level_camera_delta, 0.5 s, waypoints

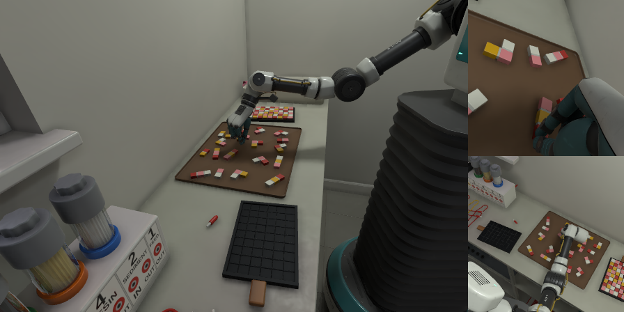R -3 470 850, -1 100 -1, -75 -1 -66, 0, tips 15 39 125, 17 50 125, 6 44 69, -10 41 61, -22 40 56. Base. Camera 526, -4 53 85, 100 7 0

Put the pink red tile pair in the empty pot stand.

R541492516500523500537t500471500i498531500m500500505r500499504l500500502
